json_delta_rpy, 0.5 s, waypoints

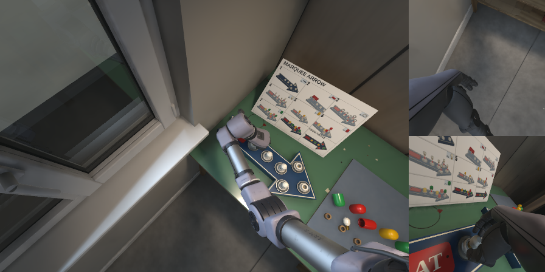R 441 -323 894, 0 0 -100, -34 -94 0, 34, tips 15 22 124, 23 72 126, 5 71 126, -11 40 65, -27 38 58. L -166 256 660, -79 -9 -61, -61 -3 79, 96, tips 15 12 123, 26 -105 124, 5 -106 125, -16 -106 122, -40 -102 103. Base. Camera 214 -15 1734, 35 -10 -93, -27 -96 0

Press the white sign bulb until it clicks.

{"right": {"position": {"x": -1.8, "y": 1.3, "z": -0.8}, "rotation": {"roll": 0.1, "pitch": 0.1, "yaw": 55.8}, "grip": 0.35, "thumb": {"thumb_x": -0.1, "thumb_y": 0.4, "thumb_z": 0.0}, "index": {"index_x": 0.4, "index_y": 0.4, "index_z": 0.0}, "middle": {"middle_x": 0.0, "middle_y": 0.1, "middle_z": 0.0}, "ring": {"ring_x": -0.2, "ring_y": -0.1, "ring_z": 0.5}, "little": {"little_x": -0.2, "little_y": -0.2, "little_z": 1.3}}, "left": {"position": {"x": -1.4, "y": 0.1, "z": 0.2}, "rotation": {"roll": 0.0, "pitch": 0.1, "yaw": -0.2}, "thumb": {"thumb_x": 0.0, "thumb_y": -0.1, "thumb_z": 0.0}, "index": {"index_x": 0.0, "index_y": 0.1, "index_z": 0.0}, "middle": {"middle_x": 0.0, "middle_y": 0.1, "middle_z": 0.0}}, "base": {"forward": 0.1, "left": 0.2, "turn_left": 0.0}}
